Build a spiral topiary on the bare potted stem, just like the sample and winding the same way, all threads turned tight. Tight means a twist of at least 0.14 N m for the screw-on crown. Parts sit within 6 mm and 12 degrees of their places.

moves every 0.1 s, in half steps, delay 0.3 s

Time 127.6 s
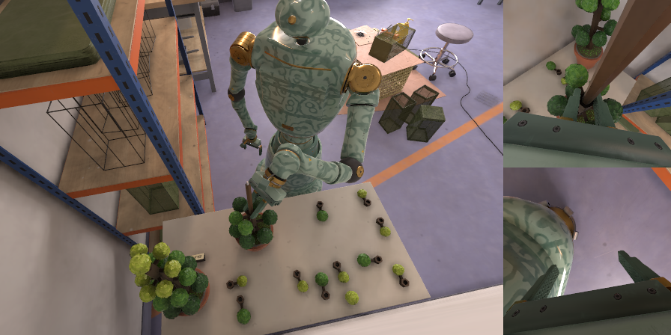C556 R487849517500600500413500550110e473723519 L490692333444568453436500577024e580695373

L500506500502500499511
hold
hold
hold
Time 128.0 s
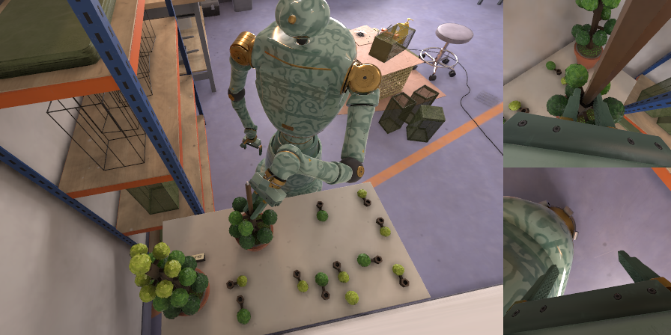C556 R487849517500600500413500550110e473723519 L490693333444568453436500577035e580695373

L503492503
L516474513
L531454524
L553458529
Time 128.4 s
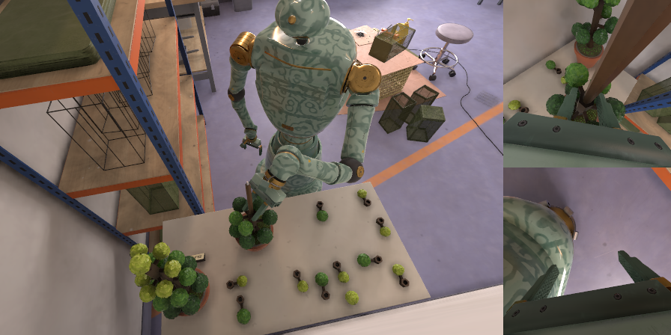C556 R487849517500600500413500550110e473723519 L490693333444568453436500577035e580695373

L573480528e555510501
L587516513500502500500e580526514
L591546499497504500500e600534526
L589566491497504500500e606536536
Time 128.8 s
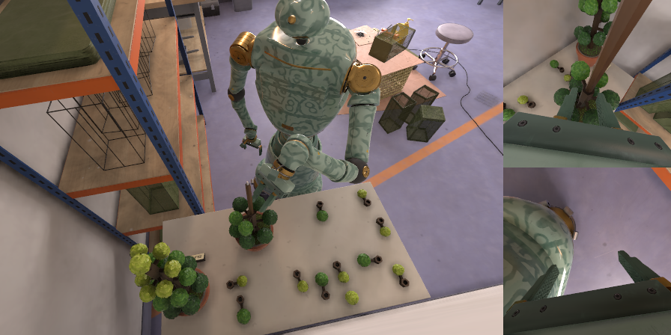C556 R487849517500600500413500550110e473723519 L498686338444568453436500577035e584694372

L583572487e603530544
L578576487499504498500e597524549
L575578489499504498500
L573582491500504500500
